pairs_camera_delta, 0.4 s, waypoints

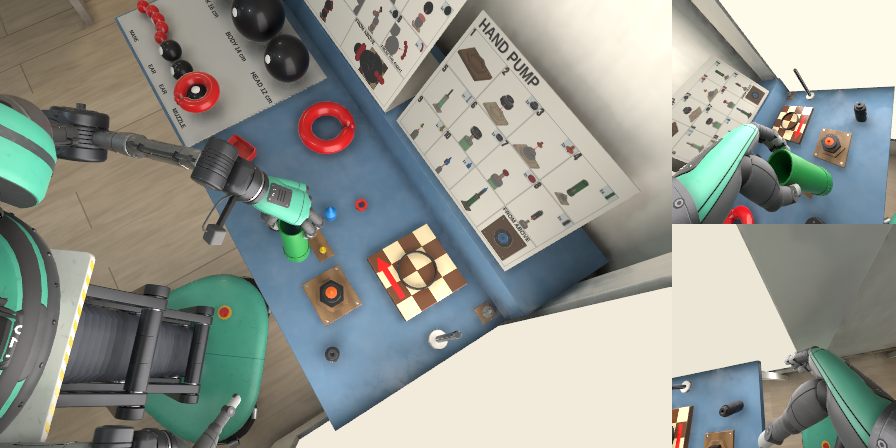R -164 355 745, 57 -27 77, 13 96 24, 96, tips 15 -12 123, 21 106 124, 4 106 125, -13 107 122, -28 104 102. L -82 7 821, -1 34 94, -99 -16 4, 45, tips 15 -15 124, 23 -74 125, 6 -76 126, -10 -43 56, -22 -41 51. Camera 1759, 0 -31 -95

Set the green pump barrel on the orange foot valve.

R: position x=+0 y=+0 z=+0 rotation rx=+0.0 ry=+0.1 rz=+0.1 thumb thumb_x=+0 thumb_y=+0 thumb_z=+0 | L: position x=+62 y=+73 z=-20 rotation rx=+1.4 ry=-1.6 rz=-6.8 grip=-15 thumb thumb_x=+1 thumb_y=-17 thumb_z=-3 index index_x=-1 index_y=+6 index_z=-1 middle middle_x=+0 middle_y=+9 middle_z=-2 ring ring_x=+0 ring_y=+0 ring_z=+0 little little_x=+0 little_y=+0 little_z=+0
